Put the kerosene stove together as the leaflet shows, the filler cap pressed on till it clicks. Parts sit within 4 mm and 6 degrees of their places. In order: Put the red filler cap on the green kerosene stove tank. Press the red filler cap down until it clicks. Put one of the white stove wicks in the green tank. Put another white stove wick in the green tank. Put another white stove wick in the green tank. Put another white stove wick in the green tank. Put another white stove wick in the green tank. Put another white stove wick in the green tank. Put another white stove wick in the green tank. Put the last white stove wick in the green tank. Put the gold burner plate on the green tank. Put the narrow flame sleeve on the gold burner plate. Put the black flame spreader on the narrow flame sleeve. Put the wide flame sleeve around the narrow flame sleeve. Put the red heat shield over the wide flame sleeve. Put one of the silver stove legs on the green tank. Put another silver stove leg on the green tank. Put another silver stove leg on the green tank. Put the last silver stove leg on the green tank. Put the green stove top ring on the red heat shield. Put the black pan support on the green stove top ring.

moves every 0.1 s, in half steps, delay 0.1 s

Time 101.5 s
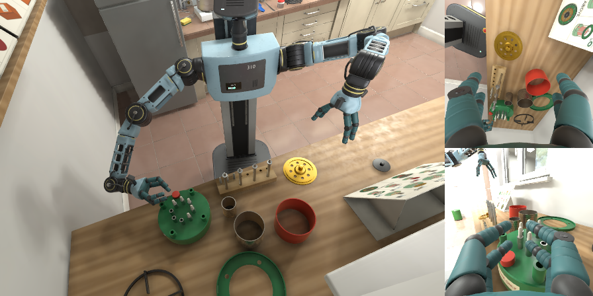C551 R425697360598499482482500402022t518481631i519519631m481519631r481481631e396659431 L580649387483598490553500415112t519566631i519434631m481434631r481566631e626614458

R568492581500434528500
R568492584497432528500
R571492584495430529500e502458486
R569492583493430529500
R569492583490430529500
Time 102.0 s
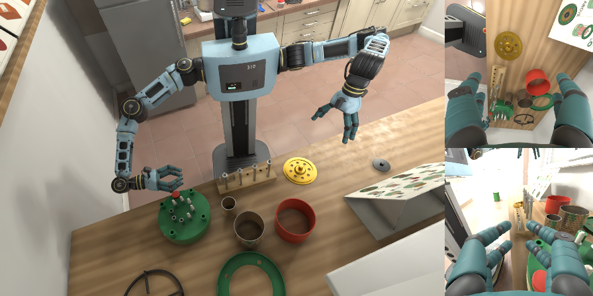C551 R438697376595518525525500403022t518481631i519519631m481519631r481481631e395652430 L580649387483598490553500415112t519566631i519434631m481434631r481566631e625614458

R567494580487432526500
R565494574486432524500
R561496566484432521500
R559496563482430519500
R556498557479430519500
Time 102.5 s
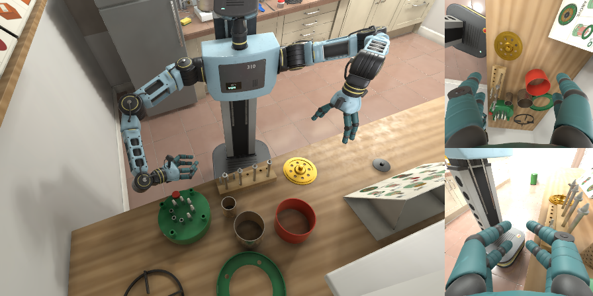C551 R452696392567538564569500428022t518481631i519519631m481519631r481481631e397645425 L580649387483598490553500415112t519566631i519434631m481434631r481566631e626614458

R554498554478430518500
R549498548479432515500
R546500545479432512500
R544500542476432509500
R541502539475432507500
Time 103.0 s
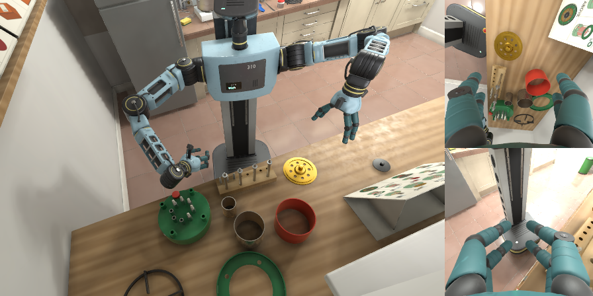C551 R460697401532552579593500462022t518481631i519519631m481519631r481481631e402642419 L581649387483598490553500415112t519566631i519434631m481434631r481566631e626614458

R539502535475432504500e551478461
R538502534476432502500
R534502532477432500500
R531504529476432499500
R529504526476432496500
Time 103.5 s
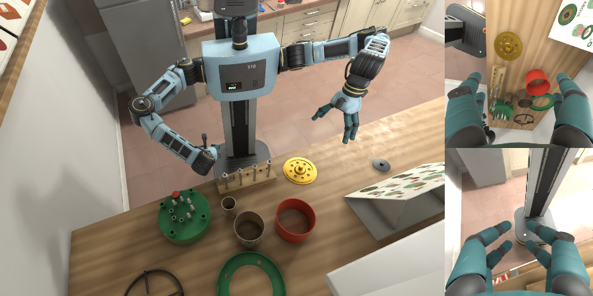C551 R467697408493566575600500508022t518481631i519519631m481519631r481481631e412638412 L581649387483598490553500415112t519566631i519434631m481434631r481566631e626614458

R529506523477432493500
R528506521477432490500
R525506521480432488500
R522506518482432487500
R520506515482432487500
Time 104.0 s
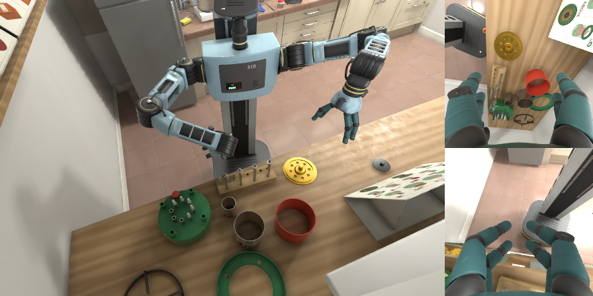C551 R472699412465578552582500557022t518481631i519519631m481519631r481481631e422635407 L581649387483598490553500415112t519566631i519434631m481434631r481566631e626614458

R520506512483432485500
R519508511485432484500
R519508508488432482500
R519508505489432480500
R520506502491432479500
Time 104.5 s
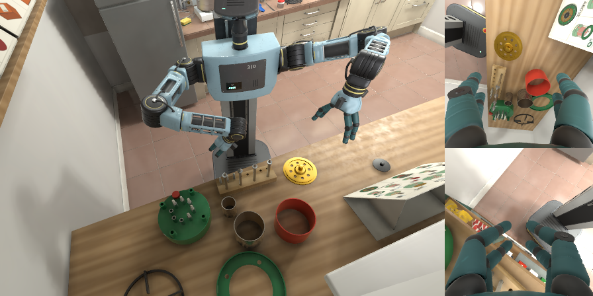C551 R476701413456586524548500588022t518481631i519519631m481519631r481481631e426633406 L581649387483598490553500415112t519566631i519434631m481434631r481566631e626614458

R520506499492430481500
R520506496494430479500
R521508494496430480500e496490501
R520508489498432478500e493490503
R520508486501432479500
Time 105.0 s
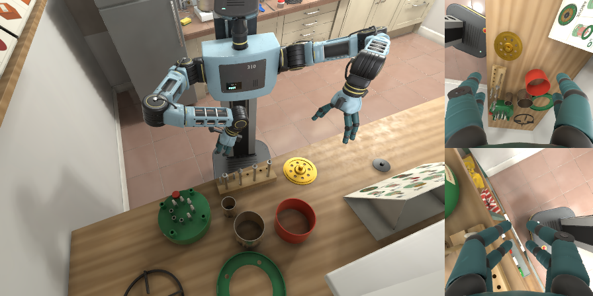C551 R480703411461592503507500600022t518481631i519519631m481519631r481481631e427632405 L581649387483598490553500415112t519566631i519434631m481434631r481566631e626614458

R520508484502432480500
R522508480505430481500
R521508475506430482500
R523508471506430482500
R523506468507430484500
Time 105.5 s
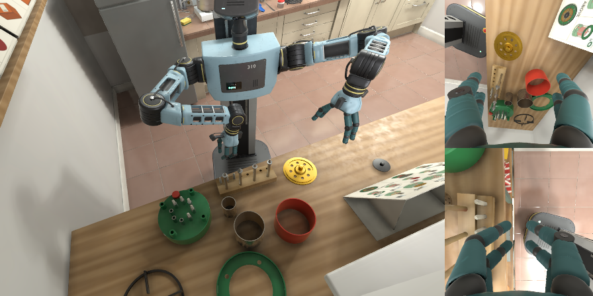C551 R485705406477597490456499590022t518481631i519519631m481519631r481481631e424632407 L581649387483598490553500415112t519566631i519434631m481434631r481566631e626614458

R522506464510430484500
R524506460511430486500
R524508457511430486500
R526508453511430488500
R527508450512432490500
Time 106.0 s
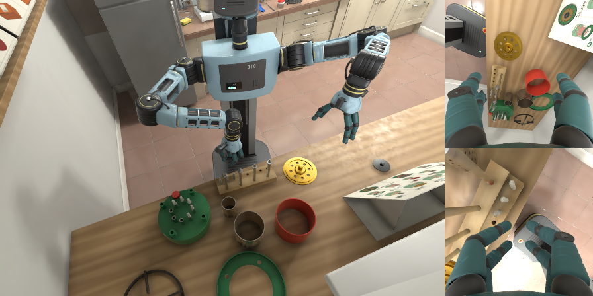C551 R491706398492599491420499560022t518481631i519519631m481519631r481481631e421633408 L581649387483598490553500415112t519566631i519434631m481434631r481566631e626614458

R524506453511440491500
R520504461509450492500
R513502474505468496500
hold
hold
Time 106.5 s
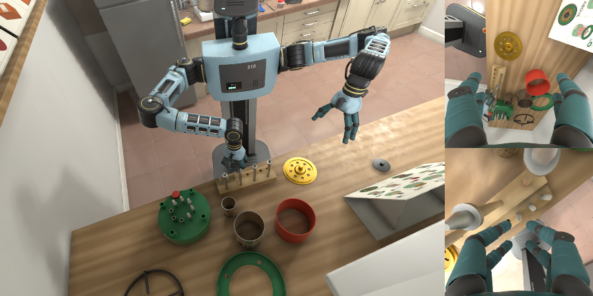C551 R494707391498600495405499532022t518481631i519519631m481519631r481481631e422635407 L581649387483598490553500415112t519566631i519434631m481434631r481566631e626614458

R498500501499498498500
hold
hold
hold
hold
hold
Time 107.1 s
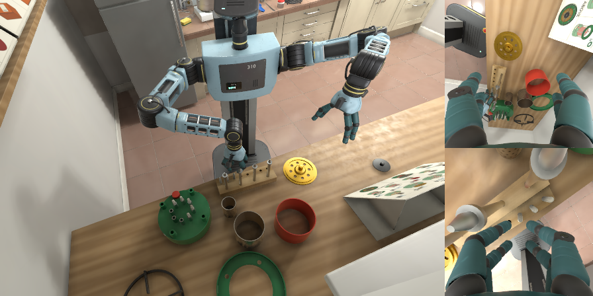C551 R495708391498600495405500531022t518481631i519519631m481519631r481481631e422635407 L581649387483598490553500415112t519566631i519434631m481434631r481566631e626614458

R496500501
hold
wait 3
R498516504e506502498
R497534505502498499500e506510498
R497546505
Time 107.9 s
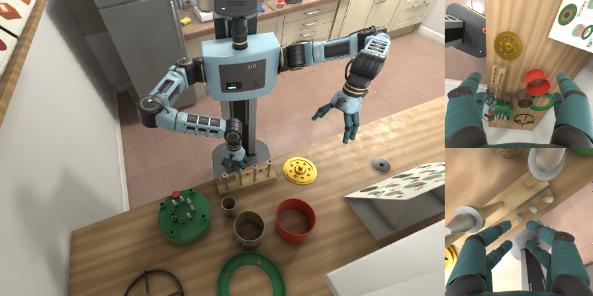C551 R494708391498600495405500531022t518481631i519519631m481519631r481481631e422635407 L581649387483598490553500415112t519566631i519434631m481434631r481566631e626614458

R497544503t500505500i500495500m500496500r500505500
R498532501500500500500
R498518501t500505500i500495500m500496500r500505500
Rt500505500i500494500m500496500r500505500
Rt500505500i500495500m500496500r500505500
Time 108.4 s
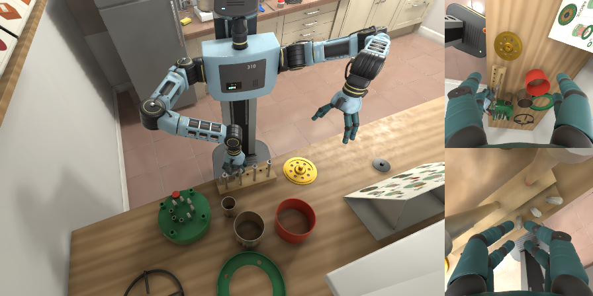C551 R494716391498600496405500530013t518486631i519515631m481515631r481486631e423638407 L581649387483598490553500415112t519566631i519434631m481434631r481566631e626614458

Rt500505500i500495500m500496500r500505500
Rt500500499i500499499m500496500r500505500
Rm500496500r500505500
Rt500500499m500496500r500505500
Rm500495500
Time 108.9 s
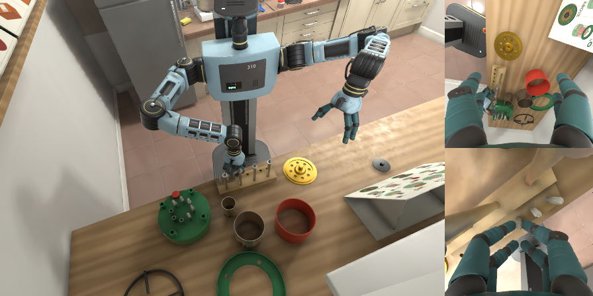C551 R494716391498600496405500530008t518488631i519512631m481510631r481493631e423638407 L581649387483598490553500415112t519566631i519434631m481434631r481566631e626614458

Rt500499500m500495500
R498490501t500503499i500494498m500495497r500506497
R498472501t500508497i500488495m500489494r500512493
R500454503t500511496i500484493m500485492r500517491
R501440504500498500500
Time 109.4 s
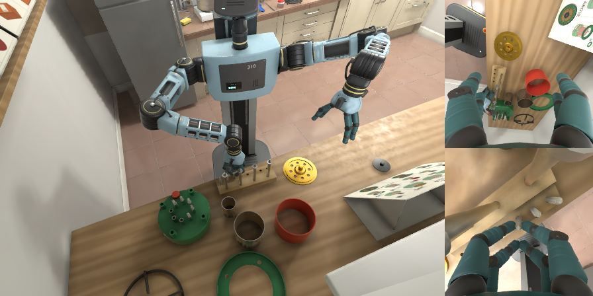C551 R494715391498600496405500530006t518489631i519511631m481507631r481495631e423637407 L581649387483598490553500415112t519566631i519434631m481434631r481566631e626614458

R508428509500492500500
R517414515500482500500t500509496
R522406518500476500500
R526406520500472500500
R518412516500472500500
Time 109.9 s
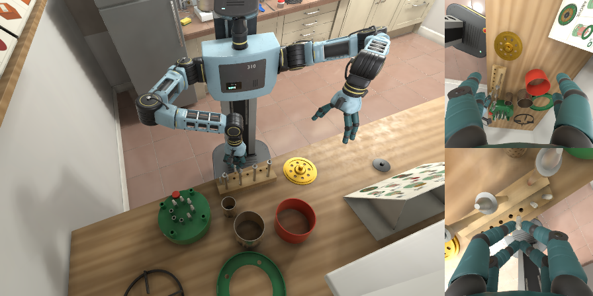C551 R497698393499600495402500522004t518490630i519510630m481507631r481496631e423630407 L581649387483598490553500415112t519566631i519434631m481434631r481566631e626614458

R506420508501474502500
R487428493501478502500
R466434476500480500500
R440438458500484500500
R417444441500488500500e440486533
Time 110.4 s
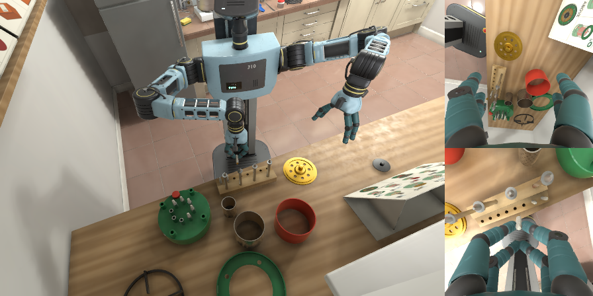C551 R496683392500600495400500505004t518490630i519510630m481507631r481496631e419625410 L581649387483598490553500415112t519566631i519434631m481434631r481566631e626614458

R399452430e439490536
R389460423500496500500
R385468421500496500500
R381476419500494500500
R379486417498490501500
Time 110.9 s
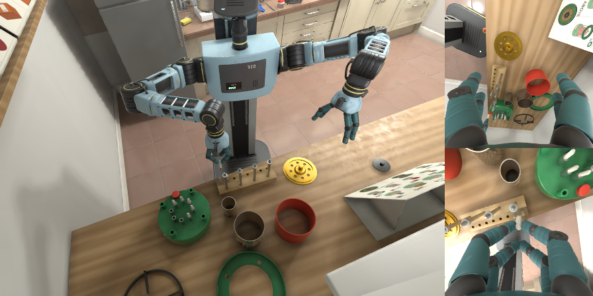C551 R478675380501600495400501501004t518490630i519510630m481507631r481496631e409624416 L581649387483598490553500415112t519566631i519434631m481434631r481566631e626614458

R378496419500486503500
R378506419500480503500
R378516421498474501500
R379526426498466501500
R380536427498460501500e486516511
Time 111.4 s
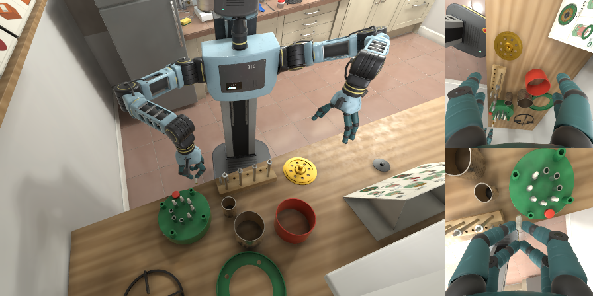C551 R455674363501600496400501490004t518490630i519510630m481507631r481496631e402627421 L581649387483598490553500415112t519566631i519434631m481434631r481566631e626614458

R388542434498458501500e496514501
R398546441497458503500
R415544453497462503500
R434538463497468503500
R456528477498478501500
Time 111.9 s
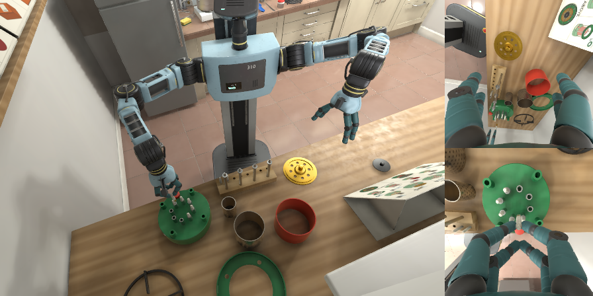C551 R432683349502600496408501462004t518490630i519510630m481507631r481496631e400631422 L581649387483598490553500415112t519566631i519434631m481434631r481566631e626614458

hold
R489506496
R497502500498498501500
hold
hold
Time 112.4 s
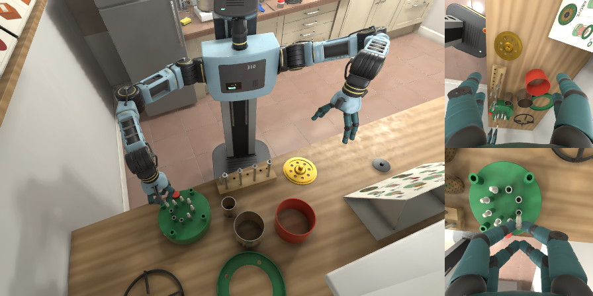C551 R428686347502600496411500455004t518490630i519510630m481507631r481496631e400632422 L581649387483598490553500415112t519566631i519434631m481434631r481566631e626614458

R501512504498500501500
R501526504
R501536504498500501500
R501538502
R501532502
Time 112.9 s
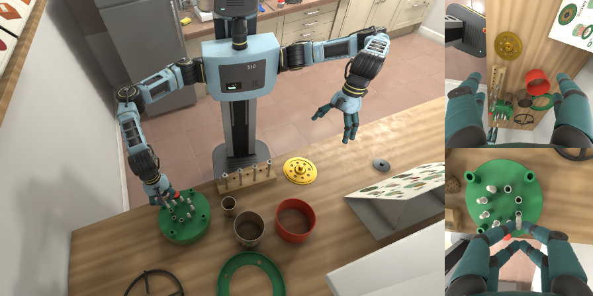C551 R428690347502600495411499455004t518490630i519510630m481507631r481496631e400633422 L581649387483598490553500415112t519566631i519434631m481434631r481566631e626614458

R501526502
R500520503
R500520503
R500528503
R500536503
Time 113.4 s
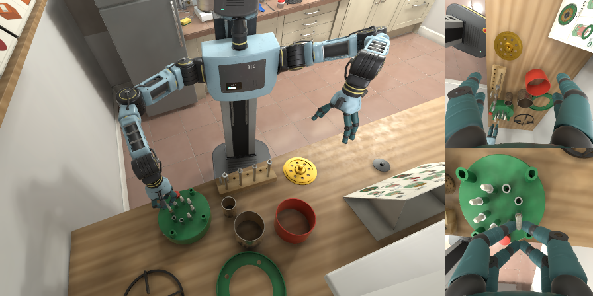C551 R428695347502600495411499455004t518490630i519510630m481507631r481496631e400635422 L581649387483598490553500415112t519566631i519434631m481434631r481566631e626614458

R500540503
R500536503
R500526503
hold
hold
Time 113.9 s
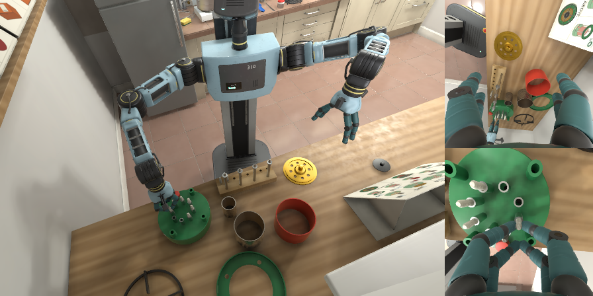C551 R428702347502600495411499455004t518490630i519510630m481507631r481496631e400637421 L581649387483598490553500415112t519566631i519434631m481434631r481566631e626614458

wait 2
Rt500507497i500489495m500489494r500512494
Rt500502499i500496498m500496498r500504498
Rt500499500i500501500m500501500r500499500
Rt500497500i500503500m500503500r500497500
Rt500495500i500505500m500505500r500495500
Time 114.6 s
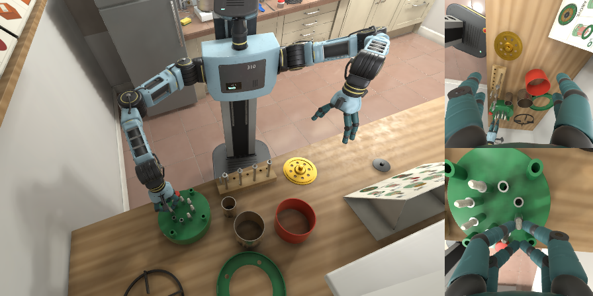C551 R428702347502600495411499455008t518488631i519512631m481508631r481494631e400637421 L581649387483598490553500415112t519566631i519434631m481434631r481566631e626614458

Rt500493500i500507500m500508500r500489500
Rt500496500i500504500m500507500
hold
R501496502
R501480502
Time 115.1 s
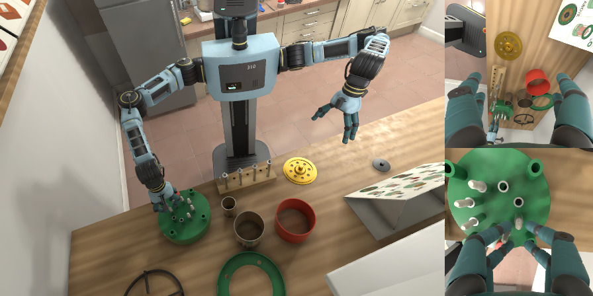C551 R428702347502600495411499455019t518482630i519518631m481517631r481483631e400637421 L581649387483598490553500415112t519566631i519434631m481434631r481566631e626614458

R501462502m500501500r500499500
R505450503500502500500
R513446510501508502500t500499500i500501500m500502500r500498500
R535452518501518502500
R561460531504530502500
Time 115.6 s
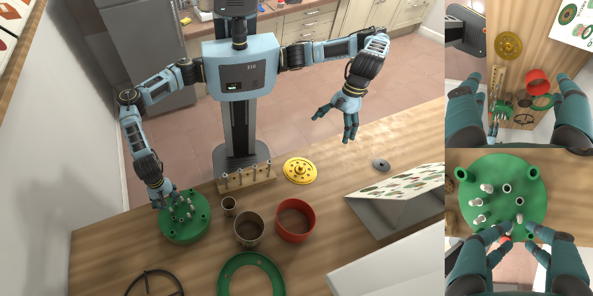C551 R430694348501600495409499458021t518482631i519518631m481518631r481482631e400635422 L580649387483598490553500415112t519566631i519434631m481434631r481566631e626614458

R589470544506544501500e514480489
R608482557506556501500
R616490574506562501500
R614500590507566499500
R605506605507566499500
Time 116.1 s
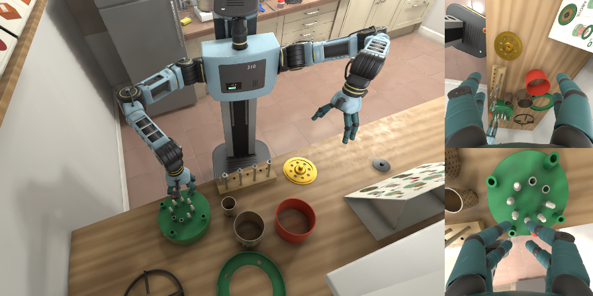C551 R447690357499600498401499488021t518481631i519519631m481519631r481481631e402632420 L581649387483598490553500415112t519566631i519434631m481434631r481566631e626614458

R594512617507564497500
R582516627507562497500
R574522630507560497500
R571526620507556497500e502500499
R571532604507554497500e510506490
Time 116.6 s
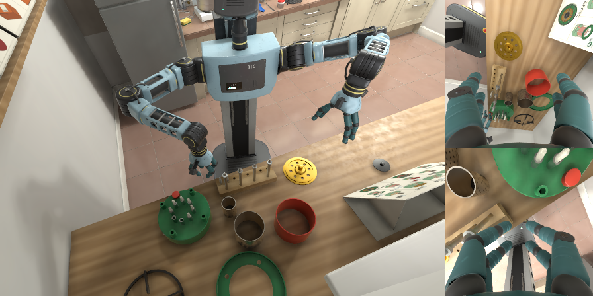C551 R465693380500600501405500530021t518481631i519519631m481519631r481481631e401632421 L581649387483598490553500415112t519566631i519434631m481434631r481566631e626614458

R573538575506548495500e525506477
R574544551506542495500
R575548519505534496500
R574550497505530496500
R565544481503522497500
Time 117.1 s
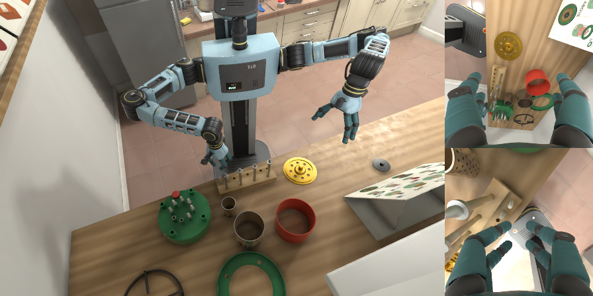C551 R481702391503600505419500559021t518481631i519519631m481519631r481481631e408634415 L581649387483598490553500415112t519566631i519434631m481434631r481566631e625614458

R551536477500516497500
R530522483
hold
hold
R500500500
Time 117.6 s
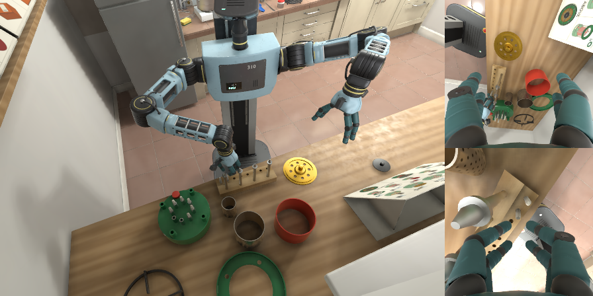C551 R488707388504600505423500564021t518481631i519519631m481519631r481481631e415637411 L581649387483598490553500415112t519566631i519434631m481434631r481566631e626614458

hold
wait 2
R497518500
R496536498502500499500
R496548498
R497546500t500504500i500496500m500496500r500505500
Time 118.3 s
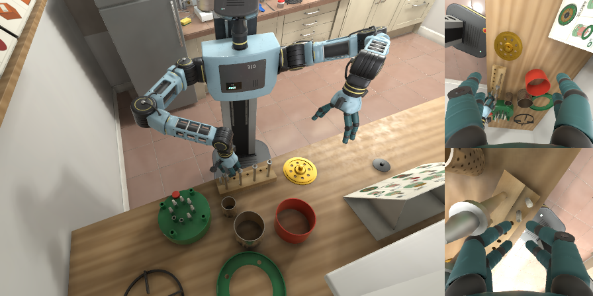C551 R488710388504600505424500564021t518481631i519519631m481519631r481481631e415638410 L581649387483598490553500415112t519566631i519434631m481434631r481566631e626614458

R498532501
Ri500496500m500496500r500505500
Rt500504500i500496500m500496500r500505500
R500502503i500496500m500496500r500505500
Rt500504500i500496500m500496500r500505500
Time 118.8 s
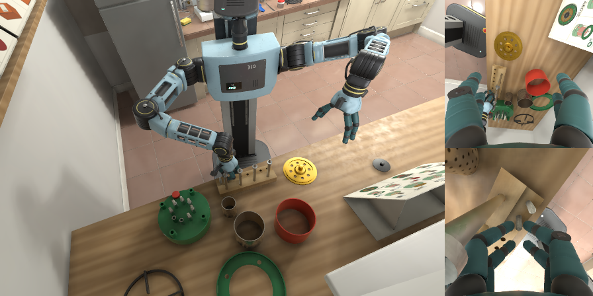C551 R488715388505600506423500564011t518487631i519514631m481514631r481487631e415641410 L581649387483598490553500415112t519566631i519434631m481434631r481566631e626614458

Rt500504500i500496500m500496500r500505500
Rt500499500i500501500m500496500r500505500
Rt500498500i500501500m500496500r500505500
Rm500495500
Rm500495500
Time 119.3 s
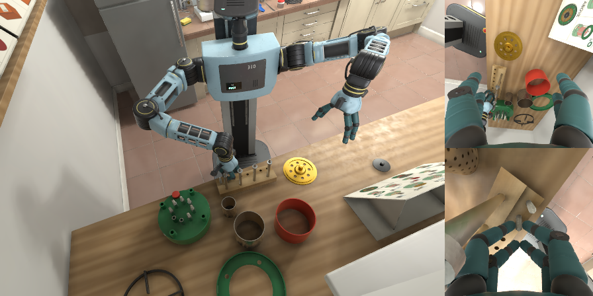C551 R488715388505600505423500564010t518487631i519513631m481509631r481494631e415641410 L581649387483598490553500415112t519566631i519434631m481434631r481566631e626614458

R498490501t500504499i500494498m500495498r500506497
R498472501t500504500i500495500m500496499r500502499
R498452501t500502500i500498500
R497438503500502500500t500502499i500495498m500493497r500507497
R489426506500506500500t500506496i500488494m500487493r500514493
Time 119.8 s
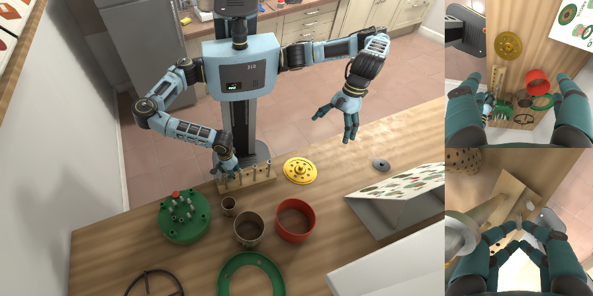C551 R488711388505600505424500564007t518488631i519512632m481507632r481494632e415639410 L581649387483598490553500415112t519566631i519434631m481434631r481566631e626614458

R475414510500512500500t500509495i500484492m500483491r500518491
R460402514500520500500t500509496
R447396520501526502500e452454536
R440400515501532502500
R437410502501538502500
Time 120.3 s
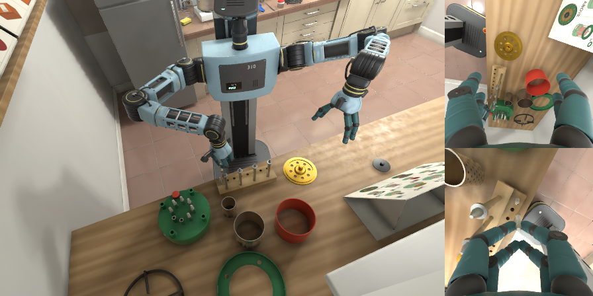C551 R482693390506600504431501572005t518489630i519510630m481506631r481495631e409633415 L581649387483598490553500415112t519566631i519434631m481434631r481566631e626614458

R438422481503544500500
R438434455503550500500
R438446429503556500500
R438460404500562500500
R438476385500566500500
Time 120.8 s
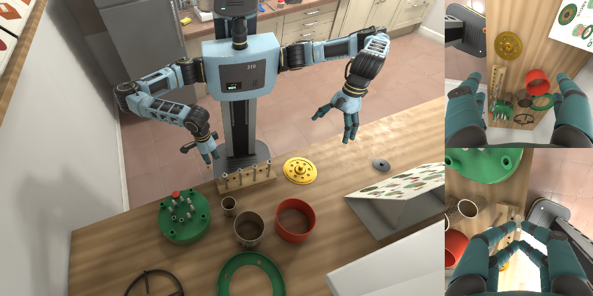C551 R470679383507600504458500591005t518489630i519510630m481506631r481495631e401628422 L581649387483598490553500415112t519566631i519434631m481434631r481566631e626614458

R438492375498570501500
R439506370500570503500
R439518370498570501500
R439528370498568501500e548506461
R440536371497568503500e557508459
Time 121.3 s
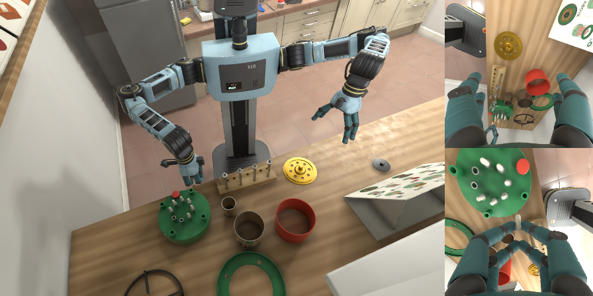C551 R458679358508600501503498600005t518489630i519510630m481506631r481495631e405628418 L581649387483598489553500415112t519566631i519434631m481434631r481566631e626614458

R443538379497564503500
R448538391497558503500
R456534410497548503500
R466528430497538503500
R477520452495526504500
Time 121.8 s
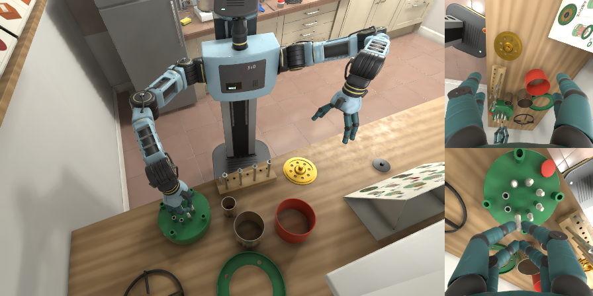C551 R447686334507600499544498590005t518489630i519510630m481506631r481495631e420631408 L581649387483598490553500415112t519566631i519434631m481434631r481566631e626614458

R487512474
R494506489
R497502497497502500500
hold
hold
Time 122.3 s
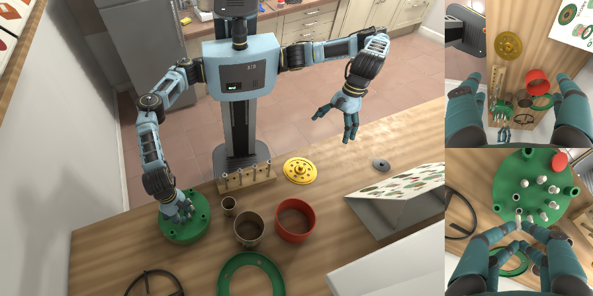C551 R445688331506600497549500587005t518489630i519510630m481506631r481495631e423632407 L581649387483598490553500415112t519566631i519434631m481434631r481566631e626614458

R500500503498500501500
hold
hold
hold
R499510506500500497500
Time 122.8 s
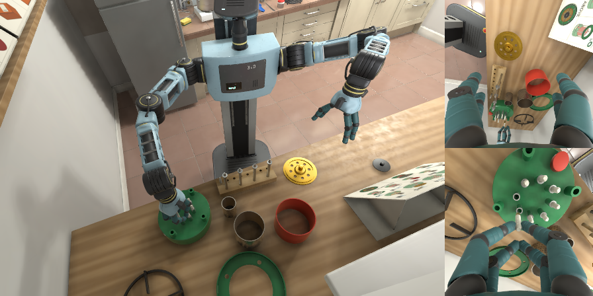C551 R445688331506600496549500587005t518489630i519510630m481506631r481495631e423632407 L581649387483598490553500415112t519566631i519434631m481434631r481566631e626614458

R501522507499500496500
R501528507
R499526506
R501522504
R500520503
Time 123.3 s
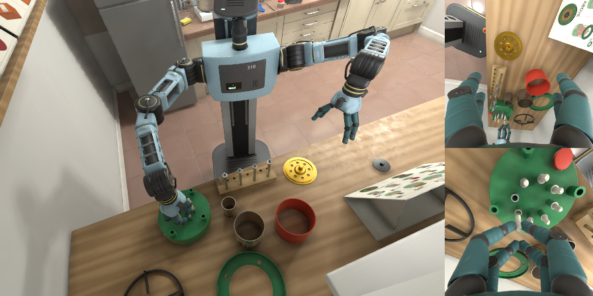C551 R445693331508600496549500587005t518489630i519510630m481506631r481495631e421634408 L581649387483598490553500415112t519566631i519434631m481434631r481566631e626614458

R500528503
R500536503
R500542503
R500538503
R500528503
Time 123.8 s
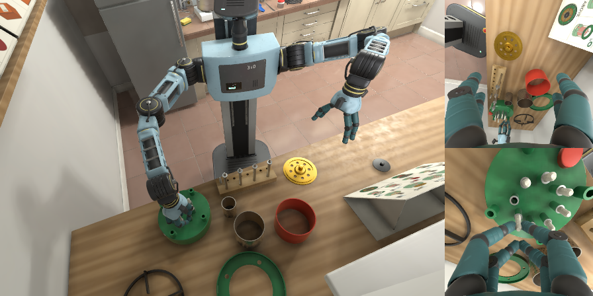C551 R445700331508600496549499587005t518489630i519510630m481506631r481495631e421637407 L581649387483598490553500415112t519566631i519434631m481434631r481566631e626614458

hold
hold
hold
hold
Rt500504499i500493497m500492496r500509496
Rt500499500i500499500m500499500r500499500
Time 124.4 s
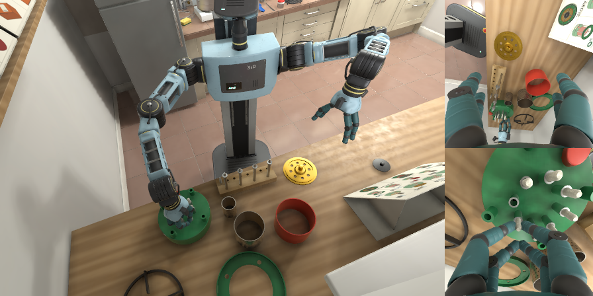C551 R445702331508600496549500587005t518489630i519510630m481506631r481495631e422638407 L581649387483598490553500415112t519566631i519434631m481434631r481566631e626614458

Rt500498500i500502500m500502500r500498500
Rt500496500i500504500m500504500r500496500
Rt500494500i500507500m500510500r500489500
Rt500494501
Rt500499501
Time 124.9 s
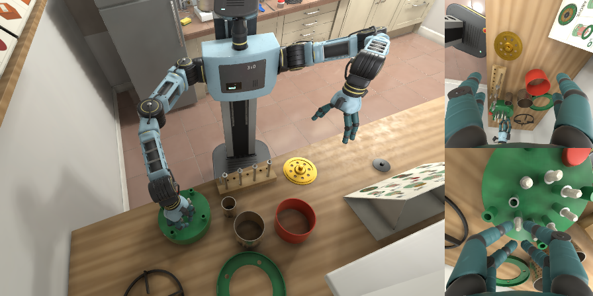C551 R445702331508600496549500587016t518483630i519515631m481513631r481487632e422638407 L581649387483598490553500415112t519566631i519434631m481434631r481566631e626614458

Ri500501500
R500488503t500501500r500499499
R500472503
R499454506500498500500
R500442513500494500500
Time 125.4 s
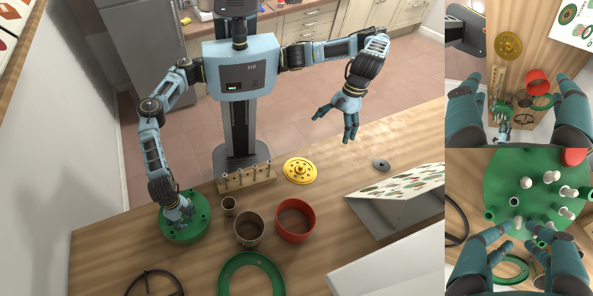C551 R445700331508600496549500587019t518483631i519518631m481517631r481482631e421638407 L581649387483598490553500415112t519566631i519434631m481434631r481566631e626614458

R501436530500482500500t500498500i500502500m500502500r500498500
R503434552500466500500
R505436573502450499500t500499500i500501500
R505440589503438500500
R507448597503432500500
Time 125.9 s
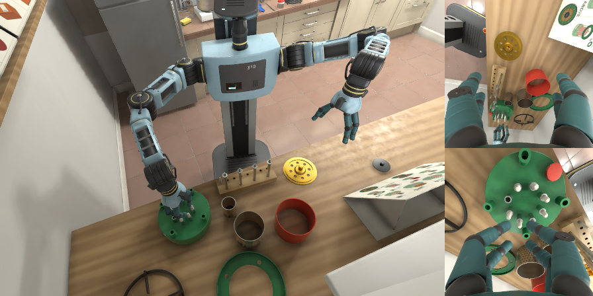C551 R446686341508600497528500596022t518481631i519519631m481519631r481481631e411631413 L581649387483598490553500415112t519566631i519434631m481434631r481566631e626614458

R512456601501430502500
R517468604500428500500
R523478608503428500500e453488543
R528488611503428500500e460496537
R535498613503428500500e465496536
